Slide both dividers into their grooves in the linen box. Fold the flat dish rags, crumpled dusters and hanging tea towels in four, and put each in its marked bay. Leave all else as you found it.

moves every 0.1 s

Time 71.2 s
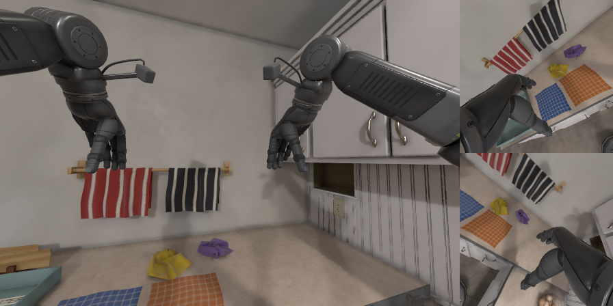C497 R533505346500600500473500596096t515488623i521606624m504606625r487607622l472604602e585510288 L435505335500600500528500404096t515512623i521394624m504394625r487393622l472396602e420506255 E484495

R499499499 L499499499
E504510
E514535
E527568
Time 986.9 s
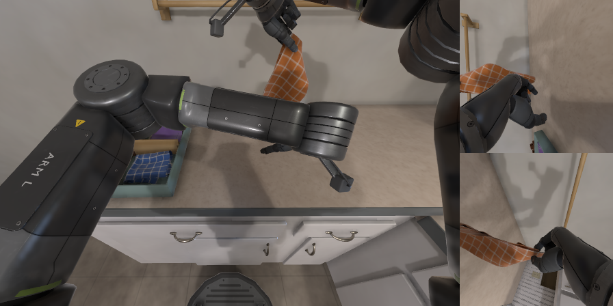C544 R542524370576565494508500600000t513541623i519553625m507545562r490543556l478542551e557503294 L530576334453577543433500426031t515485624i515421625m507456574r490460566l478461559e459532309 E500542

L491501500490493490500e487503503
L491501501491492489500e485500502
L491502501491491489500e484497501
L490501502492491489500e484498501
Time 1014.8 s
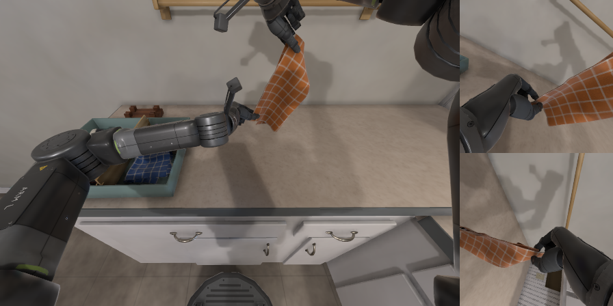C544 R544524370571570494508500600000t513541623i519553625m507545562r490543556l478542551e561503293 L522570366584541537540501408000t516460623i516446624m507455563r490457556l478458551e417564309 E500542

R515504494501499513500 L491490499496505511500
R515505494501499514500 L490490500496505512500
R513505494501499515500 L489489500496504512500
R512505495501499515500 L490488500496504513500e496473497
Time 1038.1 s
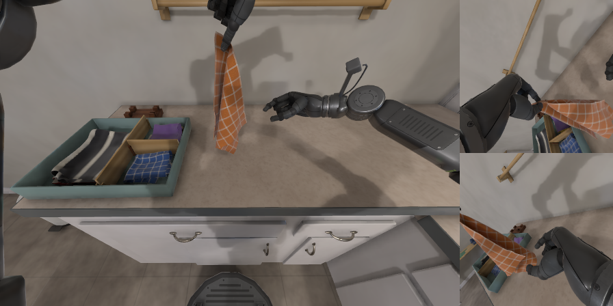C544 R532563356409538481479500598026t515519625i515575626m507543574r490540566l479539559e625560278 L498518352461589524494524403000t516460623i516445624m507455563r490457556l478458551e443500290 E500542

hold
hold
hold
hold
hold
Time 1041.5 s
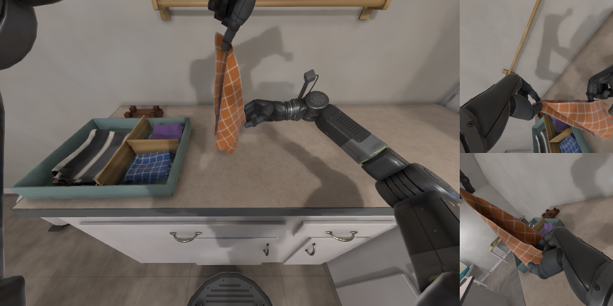C544 R511567351423521439438500578017t515524624i515570626m506543574r490540566l479539559e603578297 L498518352461589524494524403000t516460623i516445624m507455563r490457556l478458551e443500290 E500542

R499499499
hold
hold
R499499499
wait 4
Rt500502500i500497500
Rt501505499i501494499
Rt500502500i500498500
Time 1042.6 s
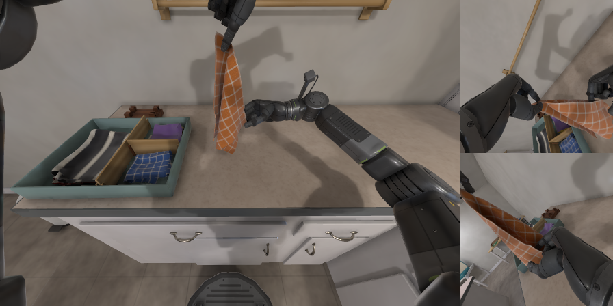C544 R511567351423521439438500578013t515527624i515566625m506543574r490540566l479539559e603578297 L498518352461589524494524403000t516460623i516445624m507455563r490457556l478458551e443500290 E500542

Rt501505499i501495499
Rt500500501i500499501
Rt500501500i500497499
Rt500506499i501493498m500500498r500500498l500500499
Rt500501500i500498500m500501500r499500500l501500500
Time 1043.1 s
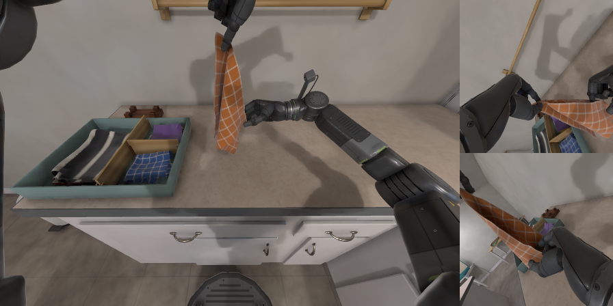C544 R511567351423521439438500578006t516531623i516561624m507543573r490540565l478539559e603578297 L498518352461589524494524403000t516460623i516445624m507455563r490457556l478458551e443500290 E500542

Rt499501501m500500501
Rt500501500i500501500m500500501r500500501
Rt500508498i500493498m500500498r500500498l500500498
Rt500501500i499500500m499500500r501500500l500500501
Rt500505499i500496499m500500499r500500499l500500499
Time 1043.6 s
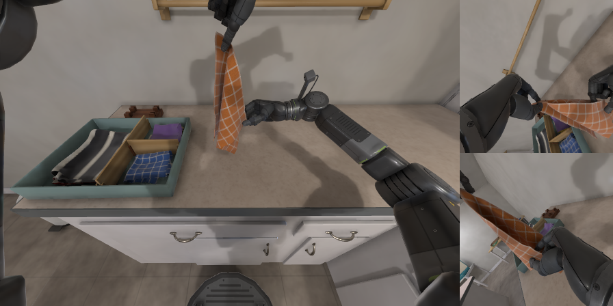C544 R511567351423521439438500578001t515535623i516558624m506544573r490540565l479539558e603578297 L498518352461589524494524403000t516460623i516445624m507455563r490457556l478458551e443500290 E500542

Rt501508498i501492498m500500498r500501498l500500498
Rt501500500i500500501m500500501r500500501l500500501
Rt500504499i500497499m500500499r500500499l501500500
Rt499498501i499503501m500500502r500499502l500500502
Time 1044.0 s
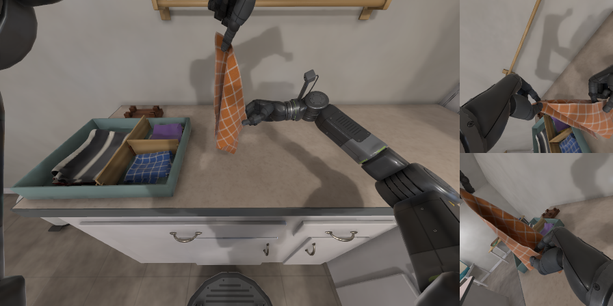C544 R511567351423521439438500578000t516537623i516556624m506543573r490540565l479539559e603578297 L498518352461589524494524403000t516460623i516445624m507455563r490457556l478458551e443500290 E500542

Rt500506499i501495498m500500499r500500499l500500499
Rt501511497i502490497m500500497r500500497l500500497
Rt500498501i500503501m500500501r500500501l500500501
Rt500503499i500497499m500500501r500500501l501500500
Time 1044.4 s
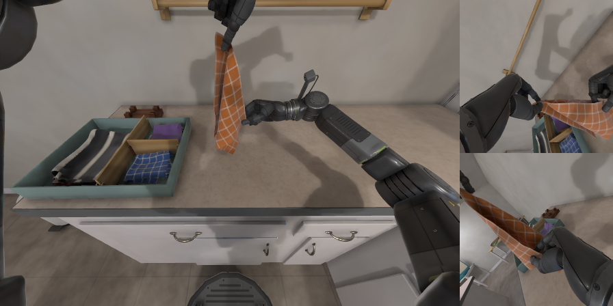C544 R511567351423521439438500578000t516539623i517555624m506543572r490540564l478539558e603578297 L498518352461589524494524403000t516460623i516445624m507455563r490457556l478458551e443500290 E500542

Rt501509497i501491497m500500498r500501498l500501498
Rt501511496r500500497l501501497
Rt501512496i502489496r500500497
Rt501513495i502489495m500500497r500500497l501501498
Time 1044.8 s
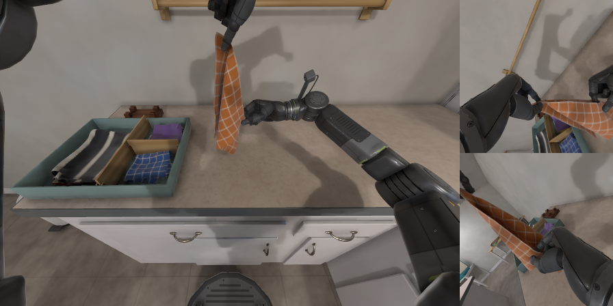C544 R511567351423521439438500578000t515540623i517554624m506544569r490540562l479540556e603578297 L498518352461589524494524403000t516460623i516445624m507455563r490457556l478458551e443500290 E500542

Ri502488495m500500497l500500498
Rm500500497r500500497l500500498
Rm500500497r500501497l500500498
Rm500500497l500501498
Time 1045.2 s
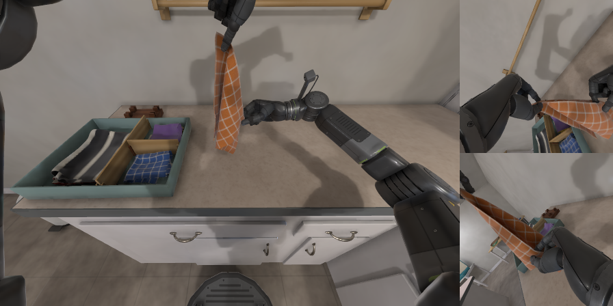C544 R511567351423521439438500578000t515540623i517553624m507544566r490541558l479540553e603578297 L498518352461589524494524403000t516460623i516445624m507455563r490457556l478458551e443500290 E500542

hold
Rm500501498r499501499l500501499
Rr499501499l500501499
hold
Rr500501499
Rm500500499
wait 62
R501498498501501499500 L497499498500501499500
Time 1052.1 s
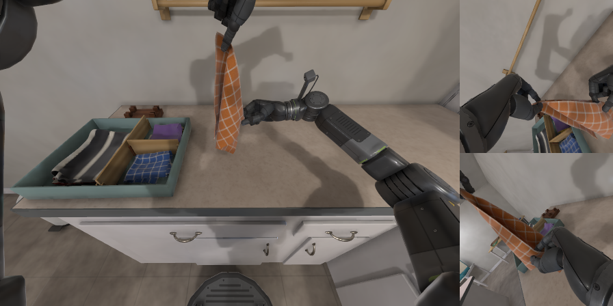C544 R511567351423521439438500578000t515540623i517553624m507545563r490543556l478542551e603578297 L498518352461589524494524403000t516460623i516445624m507455563r490457556l478458551e443500290 E500542

R503496497502503497500 L495499498
R505494496503505495500 L492500498499502498500
R506493495504507494500 L491500498498503497500
R507493494505508494500 L490500499498504496500
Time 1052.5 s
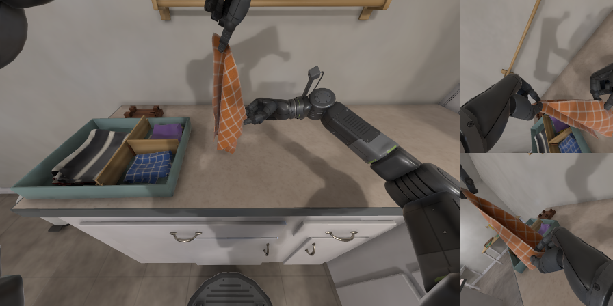C544 R513566350421527445443500582000t515540623i517553624m507545563r490543556l478542551e607575295 L496519352464590524492523403000t516460623i516445624m507455563r490457556l478458551e439500290 E500542

R508492493505509493500 L489500499498504496500
R508492493505509492500 L489501499497504496500
R508491493505509492500 L490501498497504496500
R507492493505509492500 L490502499497504496500
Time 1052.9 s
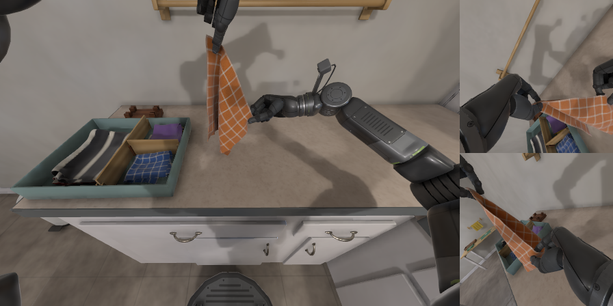C544 R516564349418538456453500588000t515540623i517553624m507545563r490543556l478542551e614570290 L493520352470592523488520403000t516460623i516445624m507455563r490457556l478458551e433502291 E500542

R507491492505509492500 L490502499498504496500
R506492492504508492500 L491502499498504496500
R506492492503508492500 L491501498498504496500
R505492492503509492500 L492502498497504497500
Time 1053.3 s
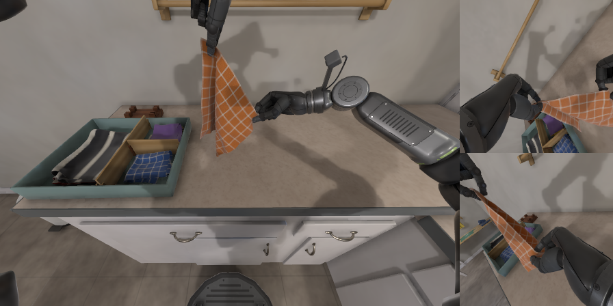C544 R519561347419548468463499593000t515540623i517553624m507545563r490543556l478542551e619563285 L490521352476595522484518403000t516460623i516445624m507455563r490457556l478458551e427504292 E500542

R505492492503509492500 L492502499497504497500
R504492491502509492500 L493502499497505496500
R504492491502508492500 L493502499497505496500
R502491491502508491500 L494503499497505496500
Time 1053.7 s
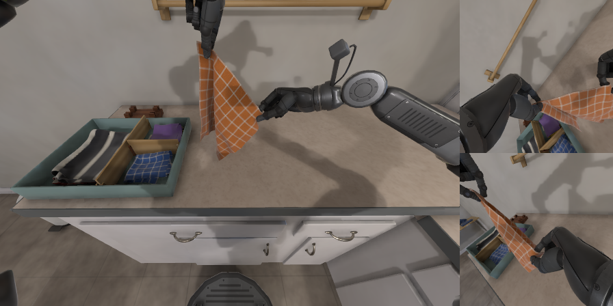C544 R521559344421558480475499597000t515540623i517553624m507545563r490543556l478542551e622557281 L488522352481596519478515404000t516460623i516445624m507455563r490457556l478458551e422507293 E500542

R502492491501508491500 L495503499498505497500
R502491491500509491500 L496503499498505497500
R502491490500509491500 L495503499498505496500e490504499
R501490489500509492500e500481497 L495504499497505496500e490505500
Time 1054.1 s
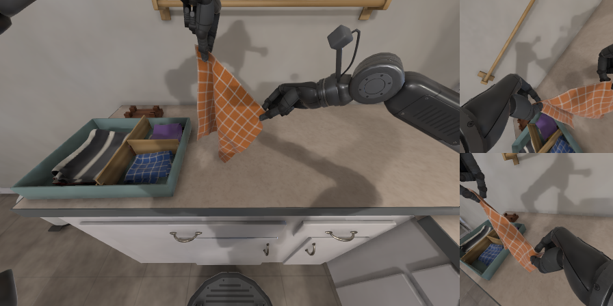C544 R523556342426567489486501599000t515540623i517554624m507545563r490543556l478542551e623551280 L487524352487598517472513405000t516460623i516445624m507455563r490457556l478458551e418509293 E500542

R501491489500509492500 L495504499497505496500
R501490489500509491500 L496504499497505496500
R500491489500509491500 L497504499497505496500
R500490488500509491500 L496505499497505497500
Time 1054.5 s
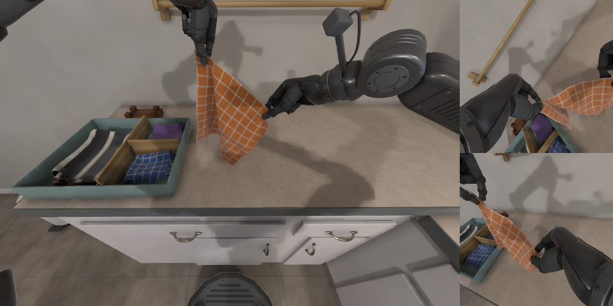C544 R524553338434575498499502600000t515541623i517554624m507545563r490543556l478542551e622544279 L486526352493599514467511406000t516460623i516445624m507455563r490457556l478458551e415512294 E500542

R500490488500509491500 L496505499498505497500
R500490487499509491500 L497505498498506496500
R500491487499509492500 L497505498497506496500
R500491487499510492500 L497506499497506497500
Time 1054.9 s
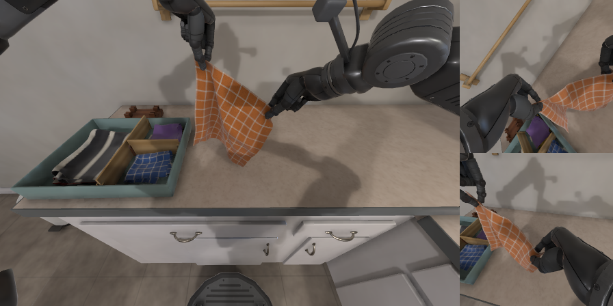C544 R525551334442582505511502599000t515541623i517554624m507545563r490543556l478542551e620538281 L486528352498599511460509409000t517460623i516445624m507455563r490457556l478458551e412516295 E500542

R499492488500510492500 L497506500497505497500
R500493488499510492500 L497506500497505497500
R499494487499509492500 L497507499497506497500
R499494487499509492500 L498507499498506497500
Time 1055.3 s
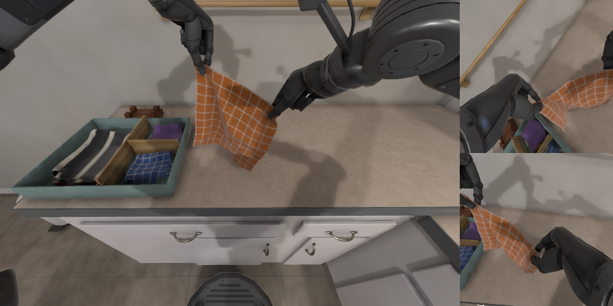C544 R526548330452587511525501597000t515541623i517554624m507545563r490543556l478542551e616531282 L485531352502600507454507412000t517460623i516446624m507455563r490457556l478458551e409519296 E500542

R499495487499510493500 L499507499498506497500
R499496488499510493500 L499507499497506498500
R498497488498510493500 L499508499497506498500
R498498488498510493500 L499508499497505498500
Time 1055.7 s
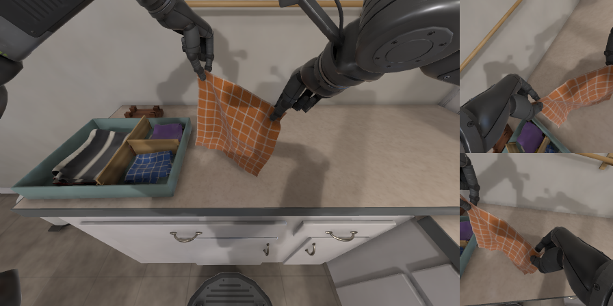C544 R526547326462591515537500593000t515541623i517554624m507545563r490543556l478542551e610524284 L485534352506600503447505415000t517460623i516446624m507455563r490457556l478458551e407523297 E500542

R497499488498510494500 L500509498497506498500
R497499488498510494500e483480502 L501509497497506498500
R497499488497510494500e481479501 L501510497498506498500
R498498487496510494500e481477498 L501511497498506499500
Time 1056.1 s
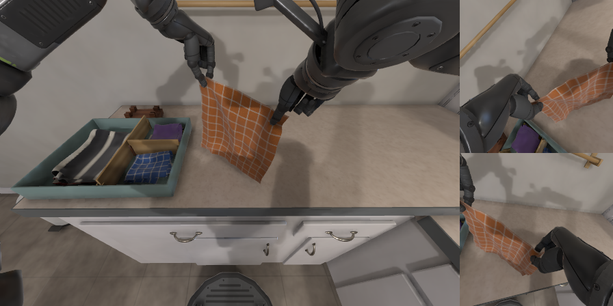C544 R525547322472594517549499587000t515541623i516554624m507545563r490543556l478542551e604516285 L485538352508600498441504420000t517460623i516446624m507455563r490457556l478458551e406527298 E500542

R497499487496510494500e481475495 L502511497497506499500
R497499488496511494500e480472491 L503512496497506499500
R496500488496511495500e479472489 L503512496497506498500
R496499488496510496500e480473488 L503512496498506499500
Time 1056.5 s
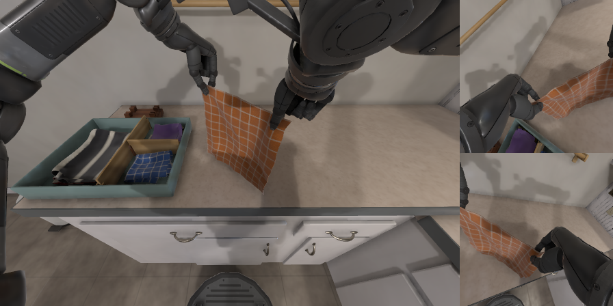C544 R525547318481597515561500579000t515541623i516554624m507545563r490543556l478542551e596506283 L486543351510599494434502424000t517460623i516446624m507455563r490457556l478458551e406530299 E500542

R496499489496509496500e481476488 L503511497498505499500
R498499491497508496500e484480489 L503509497498504500500
R499500493498506497500e488486492 L502507497498503500500
R499499495499503499500e493492495 L502502498
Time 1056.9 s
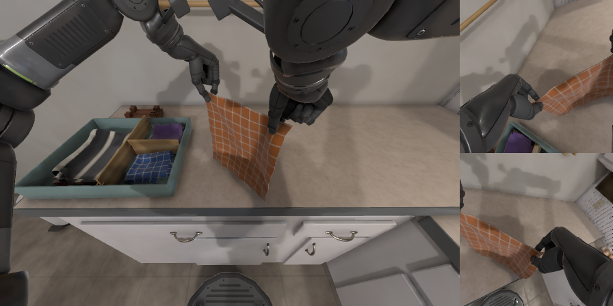C544 R524548314487598513570500572000t515541623i516554624m507545563r490543556l478542551e590498279 L487548350510599491430500428000t517460623i516446624m507455563r490457556l478458551e406533300 E500542

R500499498499501500500 L502500498500501499500
hold
R501499499
L500499499
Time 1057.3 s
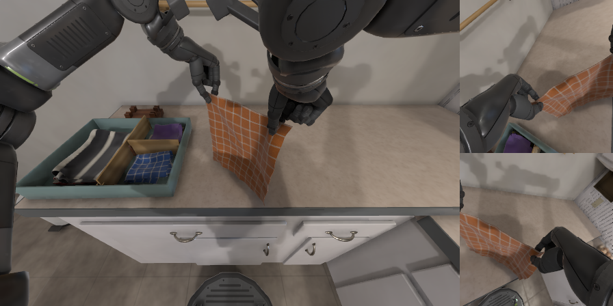C544 R524548314488599512570500571000t515541623i516554624m507545563r490543556l478542551e589498278 L488548350510599490430501429000t517460623i516446624m507455563r490457556l478458551e405534300 E500542

hold
hold
hold
hold
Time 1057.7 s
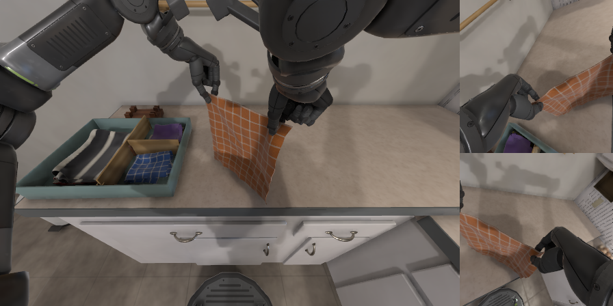C544 R524548314488599512570500571000t515541623i516554624m507545563r490543556l478542551e589498278 L487548350510599490430501429000t517460623i516446624m507455563r490457556l478458551e405534300 E500542

R501499499 L502499499
hold
hold
hold
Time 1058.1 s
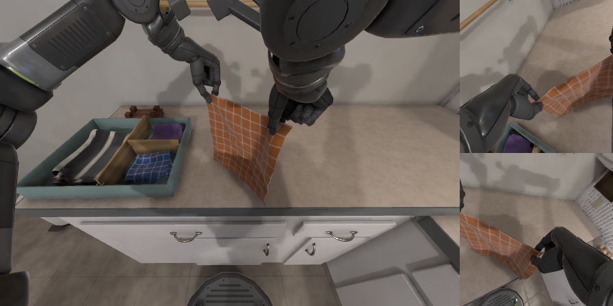C544 R524548314488599512570500571000t515541623i516554624m507545563r490543556l478542551e590498278 L488548350510599490430501429000t517460623i516446624m507455563r490457556l478458551e406534300 E500542

hold
hold
hold
hold
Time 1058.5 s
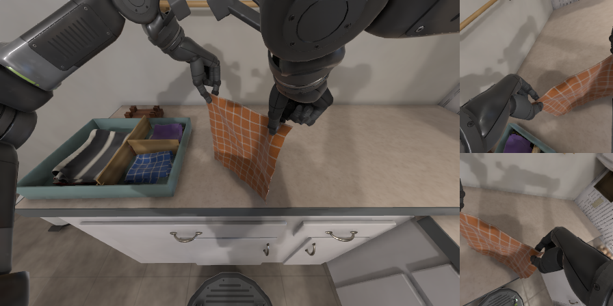C544 R524548314488599512570500571000t515541623i516554624m507545563r490543556l478542551e590498278 L488548350510599490430501429000t517460623i516446624m507455563r490457556l478458551e406534300 E500542

hold
hold
hold
hold
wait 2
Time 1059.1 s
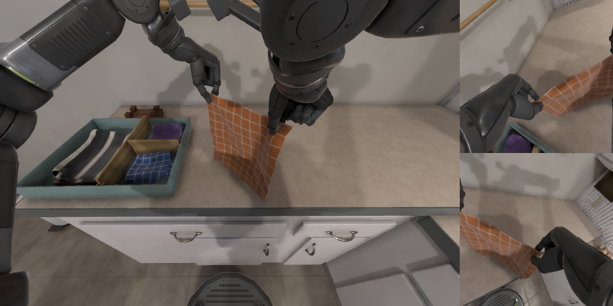C544 R524548314488599512570500571000t515541623i516554624m507545563r490543556l478542551e590498278 L488548350510599490430501429000t517460623i516446624m507455563r490457556l478458551e406534300 E500542

hold
hold
hold
hold
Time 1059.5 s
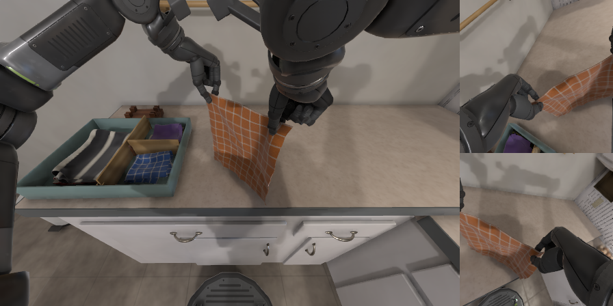C544 R524548314488599512570500571000t515541623i516554624m507545563r490543556l478542551e590498278 L488548350510599490430501429000t517460623i516446624m507455563r490457556l478458551e406534300 E500542

hold
hold
hold
hold
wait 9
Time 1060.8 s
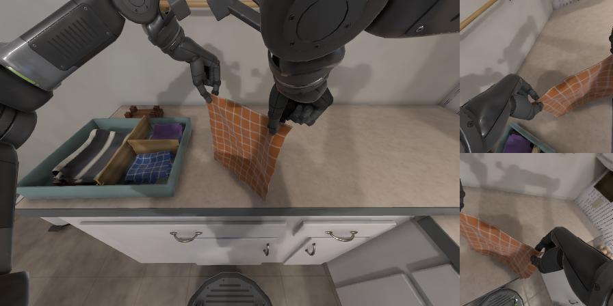C544 R524548314488599512570500571000t515541623i516554624m507545563r490543556l478542551e590498278 L488548350510599490430501429000t517460623i516446624m507455563r490457556l478458551e406534300 E500542

hold
hold
hold
hold
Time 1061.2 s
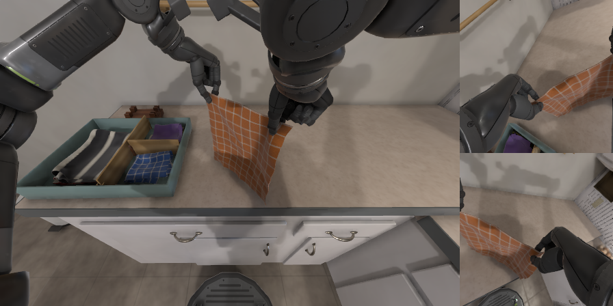C544 R524548314488599512570500571000t515541623i516554624m507545563r490543556l478542551e590498278 L488548350510599490430501429000t517460623i516446624m507455563r490457556l478458551e406534300 E500542

hold
hold
hold
hold
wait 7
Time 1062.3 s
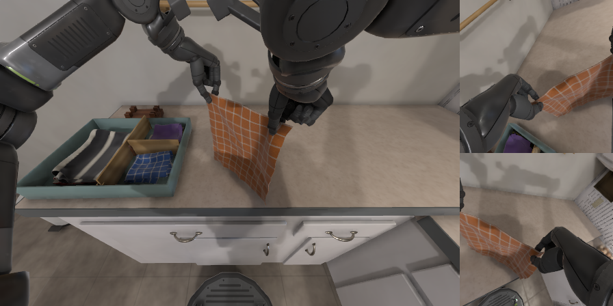C544 R524548314488599512570500571000t515541623i516554624m507545563r490543556l478542551e590498278 L488548350510599490430501429000t517460623i516446624m507455563r490457556l478458551e406534300 E500542

hold
hold
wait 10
R503501500 L502499501500500501500
R505503502 L504501503
